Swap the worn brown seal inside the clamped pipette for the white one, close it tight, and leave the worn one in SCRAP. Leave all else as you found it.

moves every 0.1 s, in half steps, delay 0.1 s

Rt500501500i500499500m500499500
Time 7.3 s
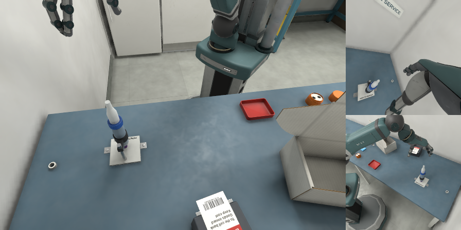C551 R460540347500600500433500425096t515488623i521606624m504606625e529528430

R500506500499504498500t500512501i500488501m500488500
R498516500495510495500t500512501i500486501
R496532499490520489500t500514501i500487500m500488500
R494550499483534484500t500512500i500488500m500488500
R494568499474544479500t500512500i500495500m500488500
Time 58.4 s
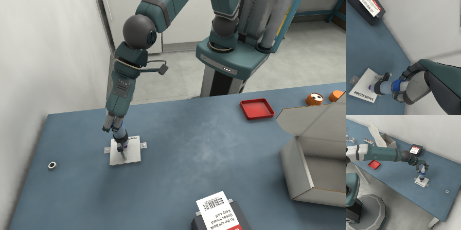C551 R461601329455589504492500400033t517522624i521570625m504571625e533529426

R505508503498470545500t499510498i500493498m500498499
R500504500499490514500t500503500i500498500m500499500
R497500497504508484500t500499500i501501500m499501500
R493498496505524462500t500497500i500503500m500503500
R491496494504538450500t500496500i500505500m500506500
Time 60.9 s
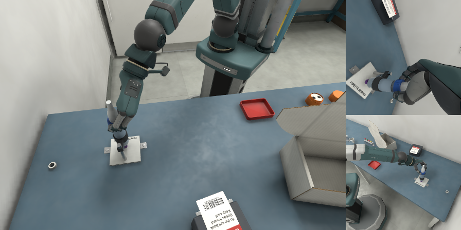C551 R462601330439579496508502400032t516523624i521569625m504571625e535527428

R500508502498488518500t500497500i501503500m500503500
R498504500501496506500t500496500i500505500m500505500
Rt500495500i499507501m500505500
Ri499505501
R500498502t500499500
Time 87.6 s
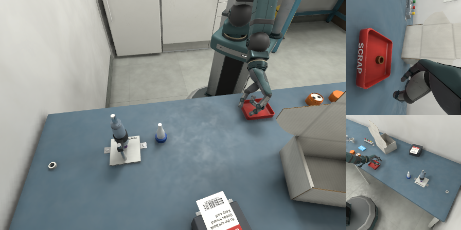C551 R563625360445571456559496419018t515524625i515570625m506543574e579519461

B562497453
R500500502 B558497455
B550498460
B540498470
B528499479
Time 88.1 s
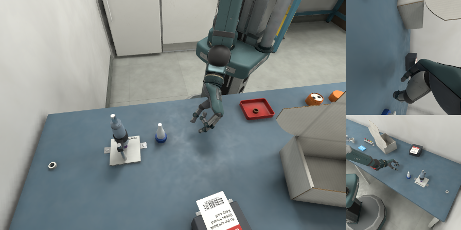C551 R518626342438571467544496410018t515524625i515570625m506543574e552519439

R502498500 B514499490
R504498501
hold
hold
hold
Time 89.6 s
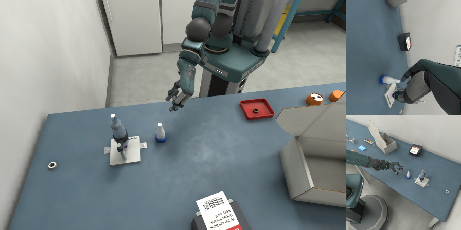C551 R497609356442580485519496402020t515523625i515571625m506543574e550514455

R390480505501556461500
R391494493495558460500
R395504483491558461500
R398510478486558464500
R401516475483558467500
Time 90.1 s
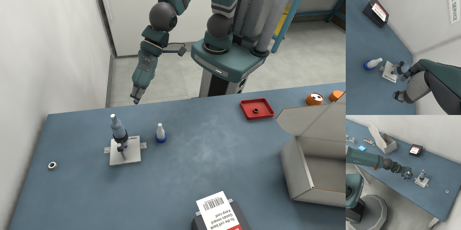C551 R471605357474596506467497406020t515523625i515572625m506543574e540517445

R404520473479558468500
R405524469476558472500
R405528465472558473500
R406532463469558476500
R406536461466556480500
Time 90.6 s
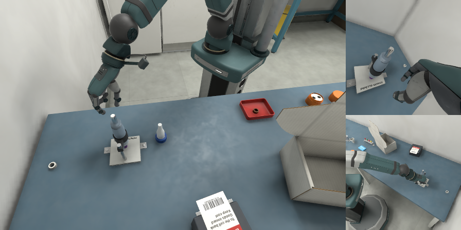C551 R448611348503600492423498436020t515523625i515572625m506543574e523526432

R407538459461552483500
R410542454460548486500
R410544454459544490500
R413546453459540492500
R414546453458534494500
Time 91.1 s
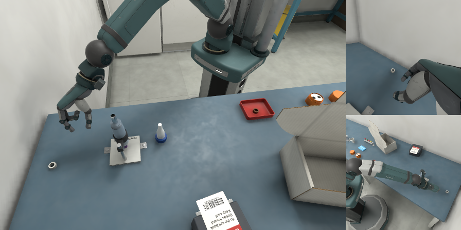C551 R424620335508590457402498479020t515523625i515572625m506543574e508540422

R424540457461528499500
R438534467467520500500
R456524477477514501500
R473516485485508501500
R487508493
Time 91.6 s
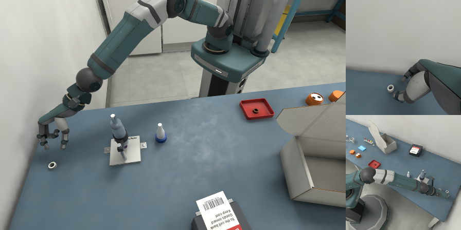C551 R406629324497573432400498502020t515523625i515572625m506543574e498557415

hold
hold
hold
R498508491
R498518481500498502500
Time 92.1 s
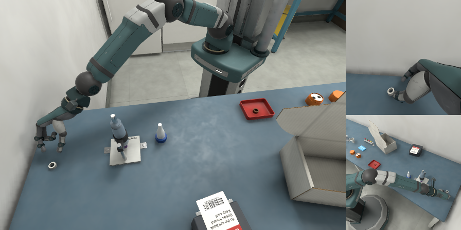C551 R404630323496571429400498504020t515523625i515572625m506543574e497560414

R499530471
R498534467500496500500
R499532469
R499524477498498501500
R501512488
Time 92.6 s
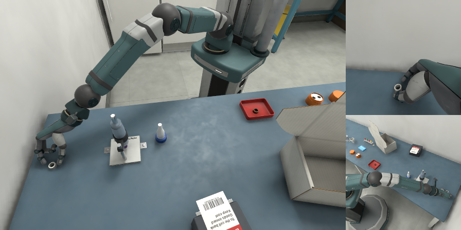C551 R404637315498571429400498501020t515523625i515572625m506543574e495569410

hold
hold
Rt499506500i500495500
hold
Rt499506500i500495500
R498502501t499506500i500495500
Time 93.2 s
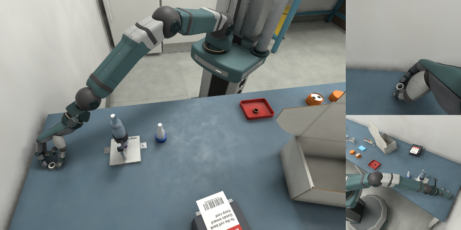C551 R404638314498570429400497501014t516526625i516568626m506543574e494571409

Rt499505500i500495500
Rt498506500i500494500
Rt498503499i500498499
Rt498505498i500496498m500500498
Rm500500497
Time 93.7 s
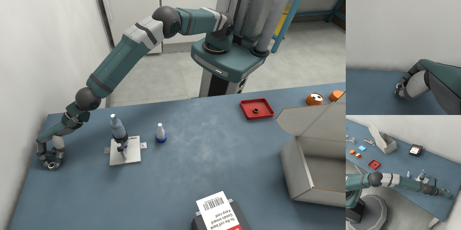C551 R404638314497570429400497501008t517531626i515564626m506543574e494571409

Rt499507498i501494499
Rm500500497
hold
Rm500500497
hold
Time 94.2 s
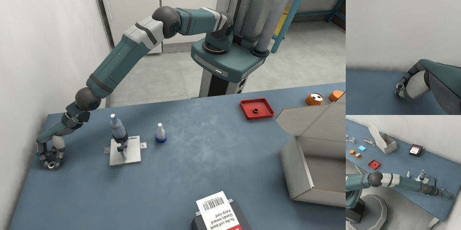C551 R404638314498570429400497501007t517531625i516563626m506544570e494571409

hold
R500490500
R500476500
R504452501
R510434502
R527420508502498500500
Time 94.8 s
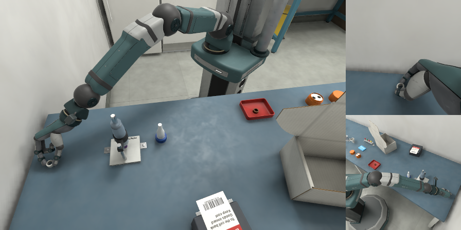C551 R404635314498570429400497501007t516532625i516563626m506544568e495568410

R544418513502496500500
R556416515500496500500
R561418519500496498500
R563420519500496498500
R568422518500494500500
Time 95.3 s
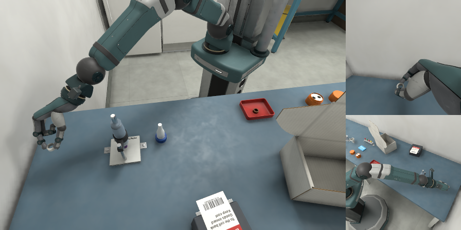C551 R416611318499570429400497498007t515532625i516563626m506544568e505548416

R574426517502494500500t502506499i500495499
R577434520502494499500
R585444524500494498500
R591456524500492500500
R595468524500490500500
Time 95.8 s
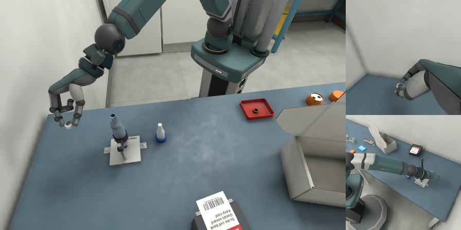C551 R433594323503570429400497494007t517532625i515564626m506544568e520530427

R593482524500490498500
R579494521500492498500
R562504515502494499500
R537514507502496500500
R518520500500498500500
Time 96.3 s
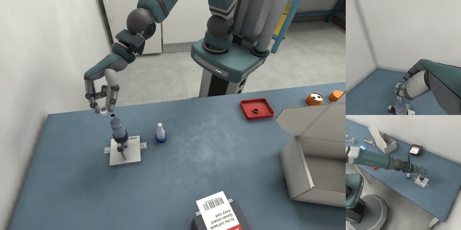C551 R457589331508570429401497486007t517532625i515564626m506544568e533521437

R507516497
hold
hold
hold
R500502500
R500506500
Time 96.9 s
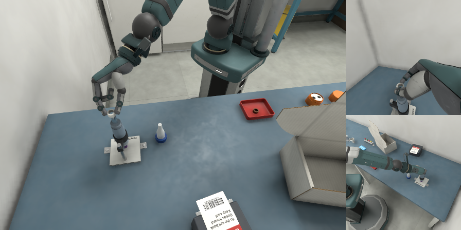C551 R460592331509570429401497485007t517532625i515564626m506544568e533521437

R500512500
R500514500
R500512500
R500510500
hold
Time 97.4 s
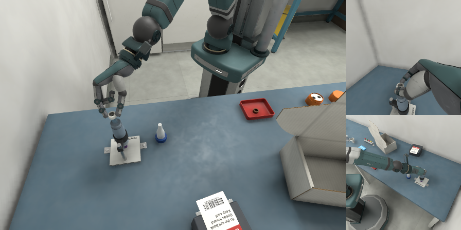C551 R460594331509570429401497485007t517532625i515564626m506544568e532521436

hold
Rt499505499
hold
Rt498508498i501491497
R501502502501498506500t500517494i503482493
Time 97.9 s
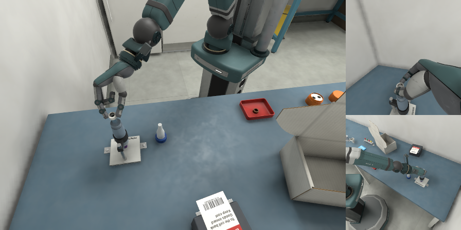C551 R460595331509570429401497485007t518532625i515564626m506544568e532521436

R501502502499494512500t501528489i505471488m500500499
Rt502534484i506467484m500500497
hold
Rt502531487i505470486m500500497
R500502500t500523492i503477491m500500497
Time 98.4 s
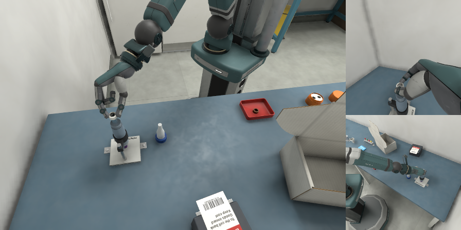C551 R460595331507570429402492483005t518533624i516562625m506544566e533521436

Rt499516495i502484495
R500504500t500518494i503482494m500501498
R500508500t500521492i504479492
R500510500t501524491i505475490
R500510500t501527489i505472488
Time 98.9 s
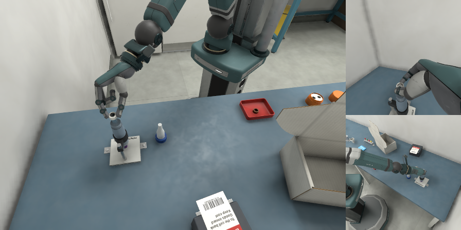C551 R460595331507570429402492483006t517533625i516563626m506545562e532521436

R500510500t501530487i503469486
R500514500t503533485i503467483
R500516500
R500516500i506467484
R500516500
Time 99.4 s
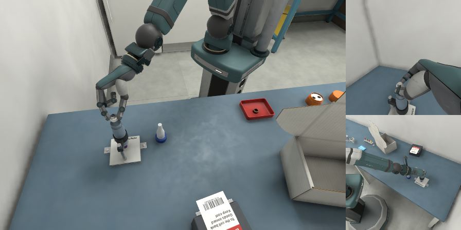C551 R460598331507570429402492483005t518533625i515562625m506545562e532522435

R500516500
R500516500
R500514500
R500512500
R500510500
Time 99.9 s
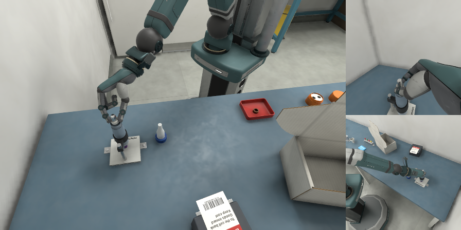C551 R460600331507570429402492483005t518533625i516562625m506545562e531522434

R500508500
hold
Rt500525490i504474489
Rt500509497i501491497
R500502500t500499500i499501500
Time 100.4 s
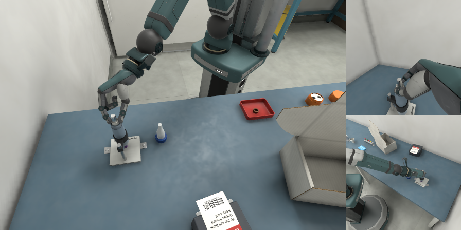C551 R460601331507570429402492483005t518533625i517562626m506545562e531522434

Rt500497500i498503500
R498500500t500495500i499504500
R498498500t498489499i499509499m500499505
Rt497491500i499506500m500499506
Rt497495500i499503500m500500506
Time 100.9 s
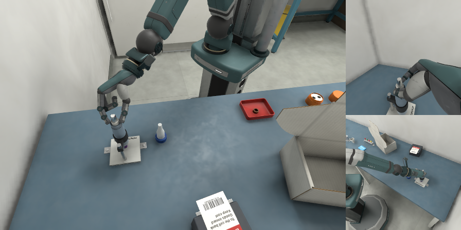C551 R460601331507570429402492483014t518527624i516568626m506544563e531522434

Rt498500500i500499500m500500506
R500498502t499495500i500505500m500500506
R500492508500502498500t499489500i500511500m500499504
R498484516501504496500m500500502
R497472528500506492500m500500501
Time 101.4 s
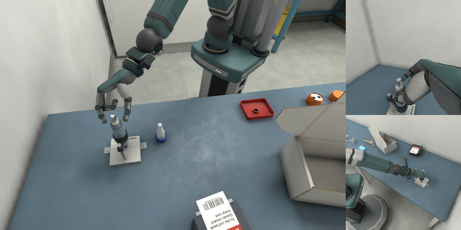C551 R460601332507570429402493483028t515518624i515577626m506543573e531522435

R496464536500510490500
R496468534502508492500
R496478524501506494500
R500490510
hold
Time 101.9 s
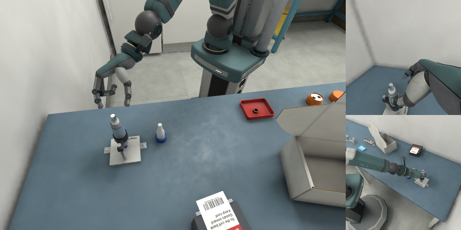C551 R459593339507570429401499490037t515511624i515583626m506543574e535519441

R500500500
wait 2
Rt500497500i501504500m500500504
Rt500490501i502511501m499503521
Rt500483500i504517500m498525542
Rt501481498i505515499m498549543
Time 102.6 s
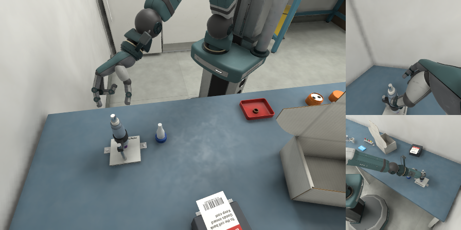C551 R459593339507570429401500490043t515507625i516588626m506543582e535519442

Rt501486498i504512498m499557527
Rm500533510
Rm500519500
hold
Rm500505499
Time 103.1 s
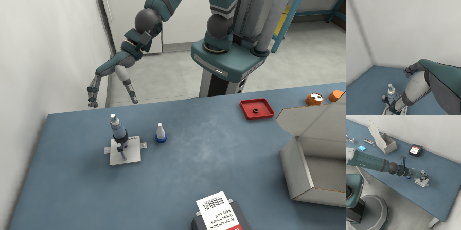C551 R459593339507570429401500490096t515488623i521605625m504601626e535519442

hold
hold
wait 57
R505498503506496501500t500515502i500489501m500489500
R510494509516492502500t500517502i500488501m500488500
R521490515528482504500t500514501i500488500m500488500
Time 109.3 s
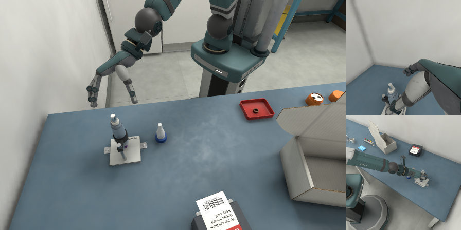C551 R460593340508573432401500488088t516496625i521598626m504600625e536519442

R530486519537472509500t499509499i500491499m500488500
R536488521544464513500t499509500i500490500m500488500
R538488521546456515500t500511500i500488500m500488500
R539492519543452516500t500503500i500498500m500499500
R539494517539450519500t501513498i500493499m500497499
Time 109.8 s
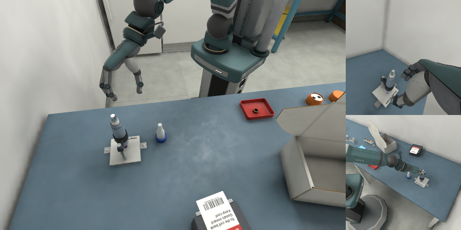C551 R469590347515593466409499458053t515513625i521580626m504582625e539517445

R538498513534448522500t500502500i500496500m500495500
R538500511531446524500t500502500m500495500
R538502513527444527500i500500501m500499500
R538504513524444528500t501513498i500492499m500498499
R540506512519444531500t499500500i500499500m500500501
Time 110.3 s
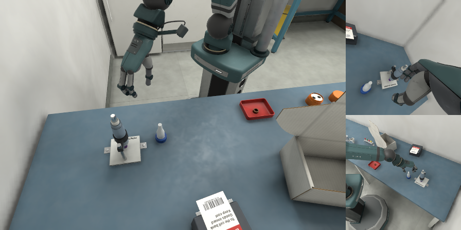C551 R478591352500600499441499420045t515518624i521577626m504578625e542516447

R541510510517444533500t500497501m500498501
R543514510512444536500
R543518510510446537500t500497500i500502500
R545524509507448539500
R546532505502450542500
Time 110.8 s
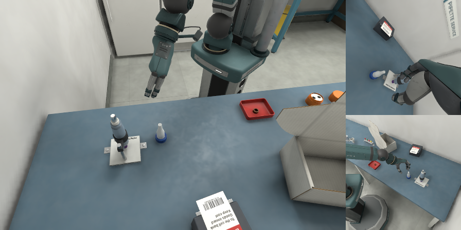C551 R487594355465594503488499401044t515517625i521576626m504576626e548515453

R548546497498450543500
R550560489496454544500
R545576476493460537500
R539586464491468531500
R529582457493478519500
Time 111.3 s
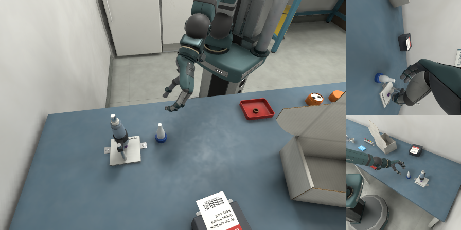C551 R498609352436574480530500405044t515517624i521576625m504576626e550514455

R520568459495486511500
R512548468497492505500
R507528479
R504512491
hold
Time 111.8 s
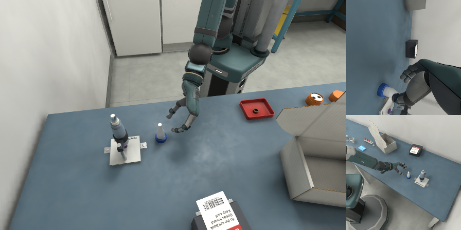C551 R501622343432568472539500408044t515517624i521576625m504576626e544518439

hold
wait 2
R494506499
R487514495500502500500
R478522491500504500500
R470528489500504500500
